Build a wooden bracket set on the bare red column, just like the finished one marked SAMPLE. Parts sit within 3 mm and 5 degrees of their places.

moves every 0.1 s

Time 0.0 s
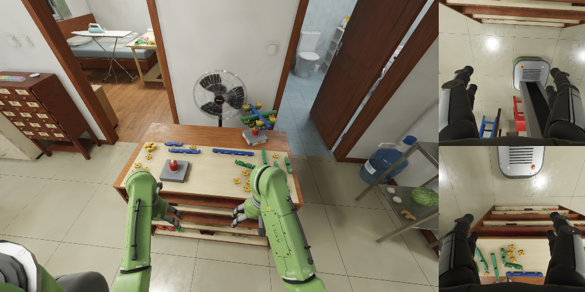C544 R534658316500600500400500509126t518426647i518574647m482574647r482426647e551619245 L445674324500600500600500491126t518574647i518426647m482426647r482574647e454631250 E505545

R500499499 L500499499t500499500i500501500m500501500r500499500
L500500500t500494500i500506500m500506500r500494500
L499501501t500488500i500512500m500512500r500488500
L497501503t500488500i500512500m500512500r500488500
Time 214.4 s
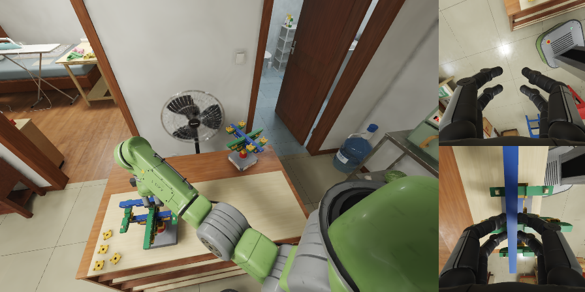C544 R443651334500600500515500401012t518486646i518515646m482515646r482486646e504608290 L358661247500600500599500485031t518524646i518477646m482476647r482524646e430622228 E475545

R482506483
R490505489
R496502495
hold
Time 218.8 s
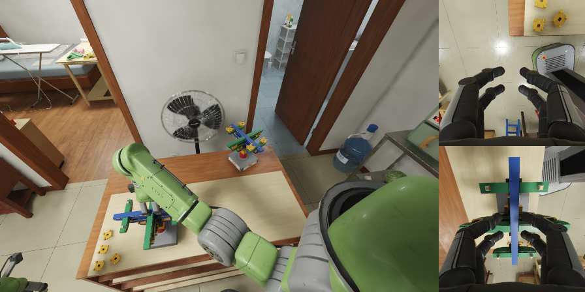C544 R446653331499600499515499401032t519476647i518524647m482524647r482476647e506612289 L365674267500600499599500515024t518520647i518480646m482480647r482520647e432624232 E475545

R549494516 L514523539501481500500
R552497517 L514523538501481501500
R552500517 L513522539501481501500
R552502517 L514523539501481501500
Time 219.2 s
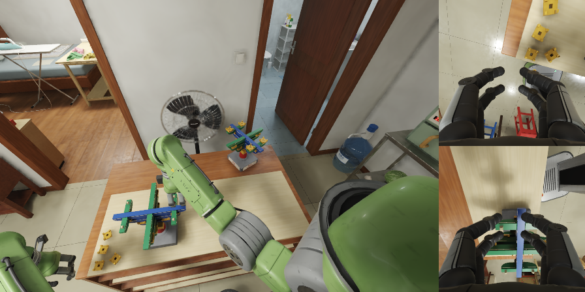C544 R467652339498600499515499401031t519476647i518524647m482524647r482476647e518613287 L370684284500600499591500542024t518520647i518480646m482480647r482520647e431626237 E475545

R552505517 L514523538501481501500
R552507517 L514523538501481500500
R552509516e520509495 L514522538501482500500e497499510
R551509515501500499500 L513521534501485501500
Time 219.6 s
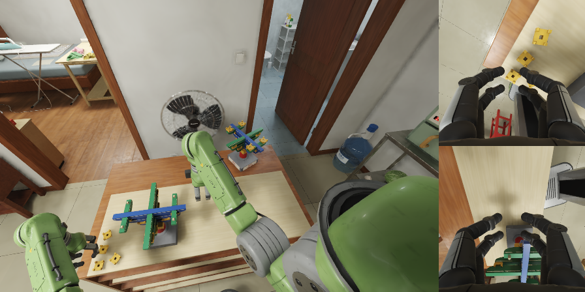C544 R489655346499600499515499401031t519476647i518524647m482524647r482476647e528614284 L376694301500600499576500565024t518520647i518480646m482480647r482520647e430625245 E475545

R552509515 L511519529501488501500
R553507515 L508514521501493500500
R553506514 L505510512
R552504513 L503504505
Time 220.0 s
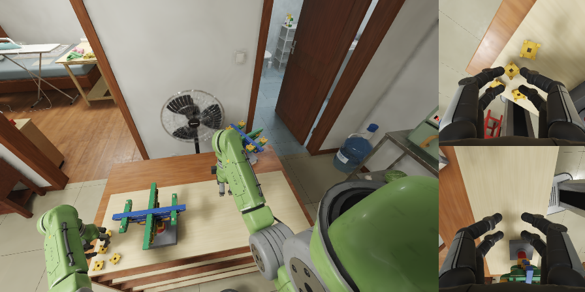C544 R511658352499600500515500401031t519476647i518524647m482524647r482476647e535616282 L379700309500600499570500571024t518520647i518480646m482480647r482520647e428625251 E475545

R552502513
R552501513 L500499499
R550500512e505497504 Le500505500
R543501511
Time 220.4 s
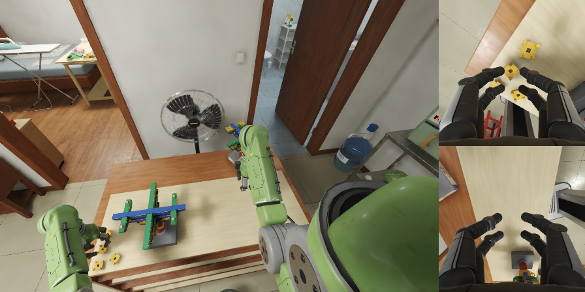C544 R532658358499600500515500401031t519476647i518524647m482524647r482476647e539614283 L378699309500600500570500571024t518520647i518480646m482480647r482520647e428626251 E475545

R535501509
R525501506
R516502503
R508501501
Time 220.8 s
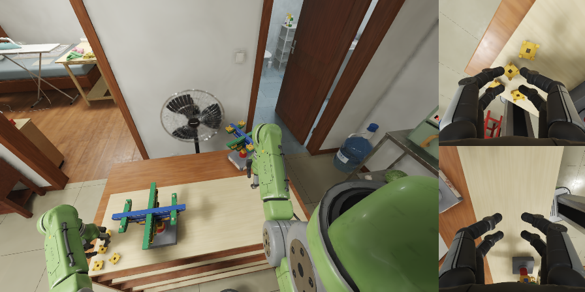C544 R542658360499600500515500401031t519476647i518524647m482524647r482476647e542614285 L378699309500600500570500571024t518520647i518480646m482480647r482520647e428626250 E475545

hold
R500499499
hold
hold
hold
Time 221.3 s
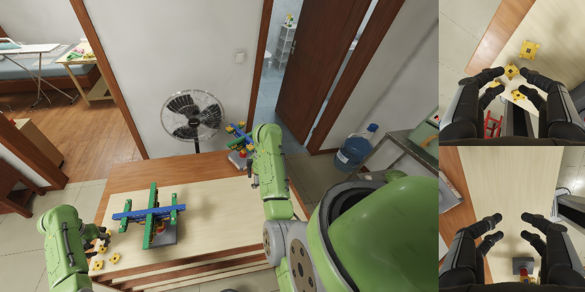C544 R542658360500600500515500401031t519476647i518524647m482524647r482476647e542614285 L378699309500600500570500571024t518520647i518480646m482480647r482520647e428626251 E475545

hold
R499500499
hold
hold
hold
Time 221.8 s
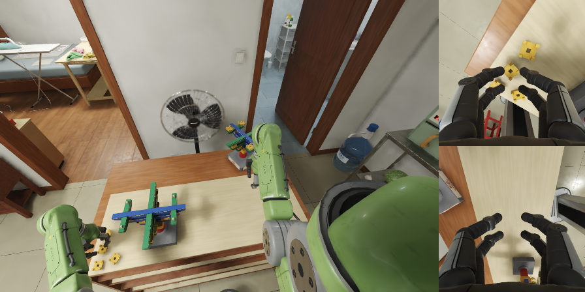C544 R542659361500600500515500401031t519476647i518524647m482524647r482476647e542614285 L378699309500600500570500571024t518520647i518480646m482480647r482520647e428626251 E475545

L500507499
L500514499
L500519499
L499519499
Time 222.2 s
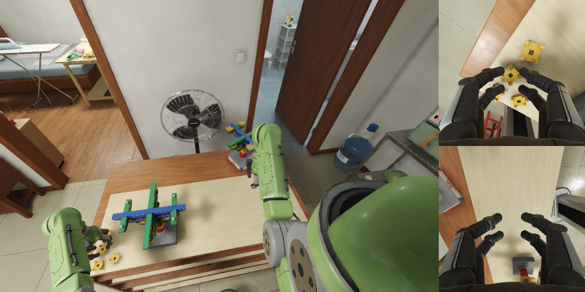C544 R542659361500600500515500401031t519476647i518524647m482524647r482476647e542614285 L378706309500600499570500571024t518520647i518480646m482480647r482520647e427627251 E475545

L500515499501500501500
L501510499
R501499498 L501505499
hold
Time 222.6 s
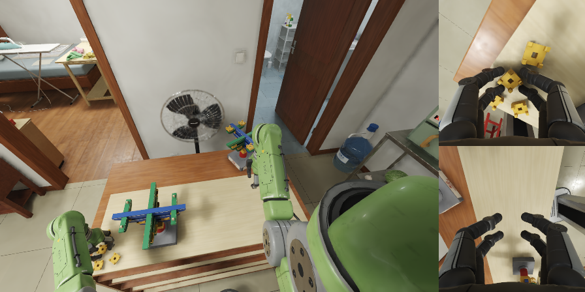C544 R542658360500600500515500401031t519476647i518524647m482524647r482476647e542614285 L378710309500600500570500571024t518520647i518480646m482480647r482520647e427629251 E475545

hold
Lt500497500i500502500m500503500r500497500
Lt500495500i500504500m500505500r500495500
Lt500495500m500505500
Lt500495500i500504500m500505500r500495500
